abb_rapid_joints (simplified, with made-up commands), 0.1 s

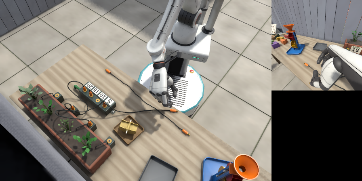R joints 19 12 130 -76 -42 113, 600 18 136, 12 60 -79, 99 -15 3, 17, tips 24 40 155, 24 94 157, 9 61 105, -14 57 94, -30 55 85. Torso joints 475. Base. Camera 1199 -40 1086, -53 -13 -83, -26 96 1
MoveAbsJ [19.3,11.9,129.6,-76.3,-42.0,113.0], v10, fine, tool0;
g_MoveTo 16.5;
Set_thumb [23.6,39.7,154.7];
Set_index [24.3,93.8,156.6];
Set_middle [8.6,61.2,105.3];
Set_ring [-13.7,56.9,94.1];
Set_little [-30.1,55.4,84.7];
Set_torso [475.0];
Set_base [0.0,0.0,0.0];

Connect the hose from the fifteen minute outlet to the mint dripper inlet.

MoveAbsJ [19.1,18.5,124.0,-86.5,-46.8,112.5], v500, fine, tool0;
g_MoveTo 16.7;
Set_thumb [23.3,39.8,154.5];
Set_index [24.3,93.3,156.5];
Set_middle [8.3,61.5,104.7];
Set_ring [-13.7,57.0,94.2];
Set_little [-29.8,55.3,84.7];
Set_base [-0.1,-0.1,0.0];
